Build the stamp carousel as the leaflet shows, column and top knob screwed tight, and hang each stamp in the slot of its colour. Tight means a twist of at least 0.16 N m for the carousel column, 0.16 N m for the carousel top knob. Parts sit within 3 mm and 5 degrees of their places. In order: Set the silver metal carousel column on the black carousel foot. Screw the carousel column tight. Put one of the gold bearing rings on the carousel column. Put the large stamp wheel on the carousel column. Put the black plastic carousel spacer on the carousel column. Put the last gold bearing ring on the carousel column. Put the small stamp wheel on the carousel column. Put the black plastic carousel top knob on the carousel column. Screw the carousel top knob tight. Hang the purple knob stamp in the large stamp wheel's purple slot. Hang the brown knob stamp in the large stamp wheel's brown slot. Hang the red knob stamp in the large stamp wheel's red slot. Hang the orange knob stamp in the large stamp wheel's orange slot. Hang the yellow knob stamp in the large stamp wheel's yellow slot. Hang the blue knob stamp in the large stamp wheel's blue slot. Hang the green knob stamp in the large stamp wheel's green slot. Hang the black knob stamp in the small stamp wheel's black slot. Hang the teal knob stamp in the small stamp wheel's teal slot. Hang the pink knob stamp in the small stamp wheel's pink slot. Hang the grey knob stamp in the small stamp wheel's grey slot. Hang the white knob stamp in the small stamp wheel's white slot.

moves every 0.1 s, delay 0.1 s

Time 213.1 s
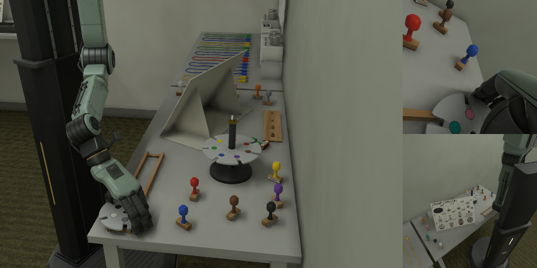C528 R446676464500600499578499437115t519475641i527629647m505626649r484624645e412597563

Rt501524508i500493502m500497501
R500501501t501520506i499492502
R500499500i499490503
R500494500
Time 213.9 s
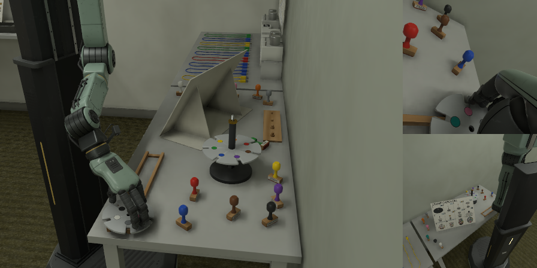C528 R446670465500600500578500437107t520496649i527618651m505626649r484624645e412597564

R500480500t500511502i500493500m500489501
Rt499494498i500506498m500499500r500500499
Ri500506498m500500499r500497499
Rt499491499m500499500r500496499
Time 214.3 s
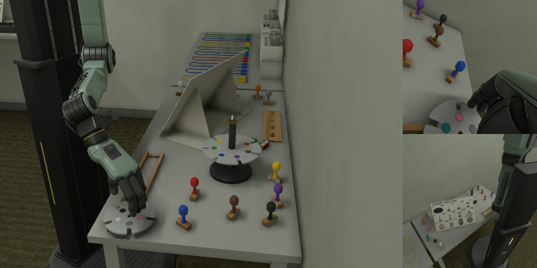C528 R446662465500600500578500437089t520506651i527613652m505616650r484621646e412597565

R500500500500499500500t500499500i500499500m500498500r500498500
R501499499500494500500t500493498i500507497m500507498r500507498
R502499498500488500500t499483494i500517493m500516495r500515495
R502498496500482500500t499478491i500517492m500522492r500520492
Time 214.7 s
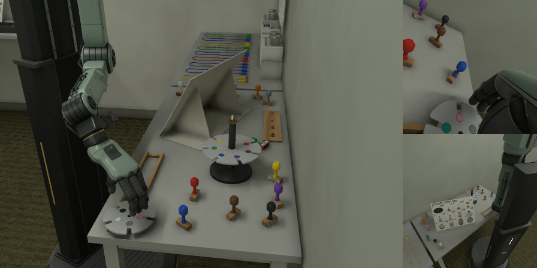C528 R446661464500600500580500440103t519496649i527619650m505618649r484620645e412597564

R502498495500479500500t499484492i500515492r500513494
R502498495501478500500t498491495m500509496r500508496
R503499496501480500500t499496498
R502501497501484500500t502498499
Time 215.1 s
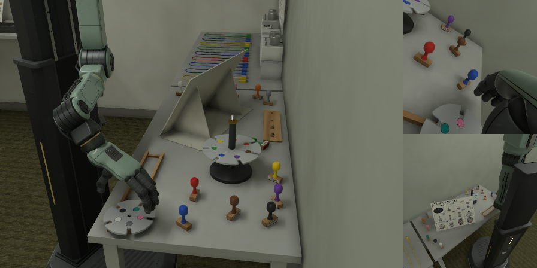C528 R447661463500600499594500467115t518474640i527639640m505639642r484639637e413597554

R501502498501489500500
hold
hold
R500515501500500500500
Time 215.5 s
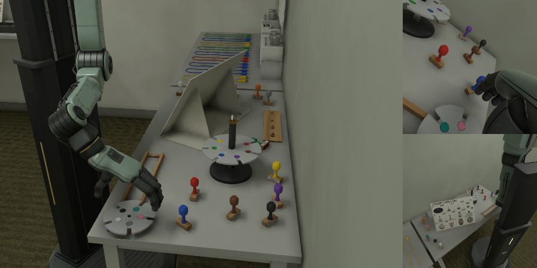C528 R448661462500600500599500484115t520473639i527640640m505641641r484640636e413597547

R501529501
R501530500
R500524499
R500517500
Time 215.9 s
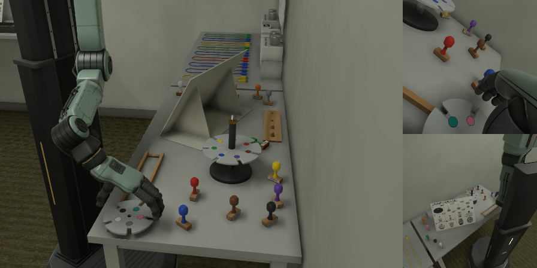C528 R448671462500600501599500484115t520472639i527640639m505641641r484640636e413597545

R500511501
R500506501
R500503500
R500501500
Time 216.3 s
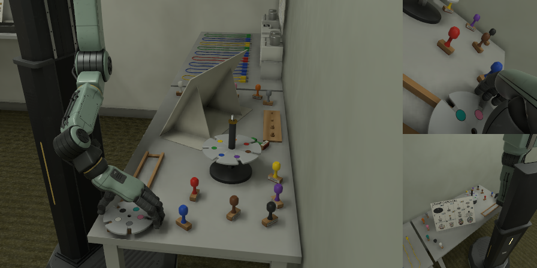C528 R448676462500600500599500484115t520472639i527640640m505641641r484640636e413597544

hold
hold
Rt499504502i500497502m500495503r500497502
Rt499507505i500494505m500492505r500494505
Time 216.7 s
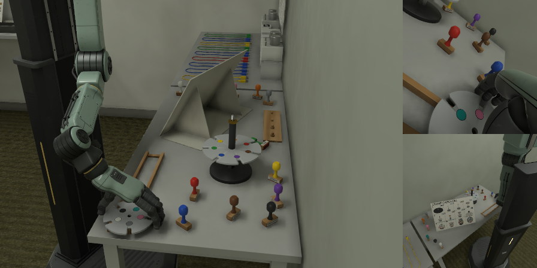C528 R448677462500600500599500484115t520473639i527640640m505640641r484640636e413597544

Rt500510506i500491506m500489506r500491506
Rt500510506i500489507m500489506r500489507
Rt500497497i500494503m500499500r500493504
Rt500502499i500496501m500500499
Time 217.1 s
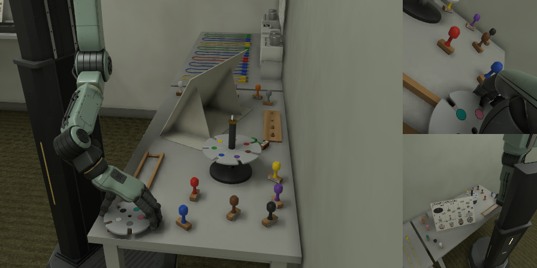C528 R448676462500600500599500484115t519477643i527634645m505632648r484630644e413597544

R500502500500500499500t500510501i500494500m500499498
Rt500516504i500495501m500496500
R500498500t500512504r500499500
R500494500t499509502i500491503m500493502r500495501
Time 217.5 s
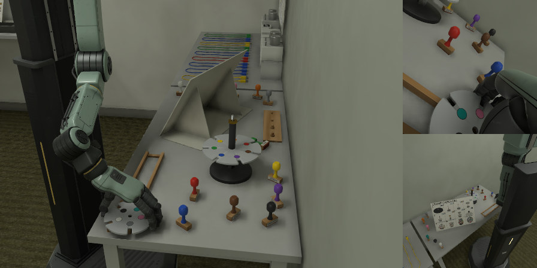C528 R448677462501600500599499484115t521482643i527634644m505633646r484629644e413597544

R500488500t497507501i500489504
R500481500
R500474500r501496501
R500468500
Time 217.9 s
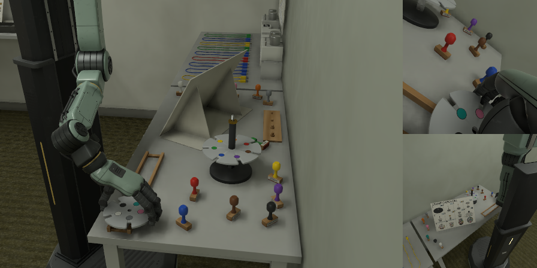C528 R448670462501600500599499484115t521481643i527633644m505632646r483628644e413597546

R500473500
R500487500
R500497500t496508501i499491503
hold
